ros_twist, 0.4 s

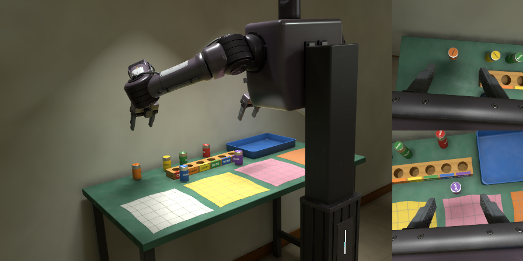R 472 -176 1078, 50 -1 -87, -1 -100 0, 76. L 635 288 1089, 50 -1 -87, 0 -100 0, 76. Base. Camera -772 928 1412, 81 -53 -23, -56 -83 -6

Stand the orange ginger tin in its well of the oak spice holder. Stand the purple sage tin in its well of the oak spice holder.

right_twist: {linear: {x: -0.001, y: 0.001, z: -0.105}, angular: {x: 0.00, y: 0.00, z: 0.00}}
right_gripper: {position: 0.076}
left_twist: {linear: {x: 0.000, y: 0.000, z: -0.104}, angular: {x: 0.00, y: 0.00, z: 0.00}}
left_gripper: {position: 0.076}
cmd_vel: {linear: {x: 0.000, y: 0.000}, angular: {z: 0.000}}
